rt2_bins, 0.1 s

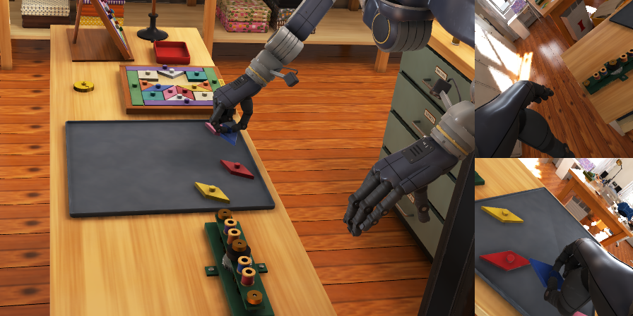R 421 -280 61, 6 2 -100, 98 20 6, 2, tips 18 34 106, 18 58 108, 6 44 66, -10 41 59, -22 41 53. L 335 347 251, 0 0 -100, -100 0 0, 96, tips 15 12 123, 21 -106 124, 4 -106 125, -13 -107 122, -28 -104 102. Base. Camera 812 1149 827, -25 -84 -49, -97 23 10

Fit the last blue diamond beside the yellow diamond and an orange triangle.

0 129 111 128 128 128 115 255 128 128 128 128 128 128 128 128 128 128 128 128 128 128 128 128 128 128 128 128 128 0 128 128 128 128 128 128 128 128 128 128 128 128 128 128 128 128 128 128
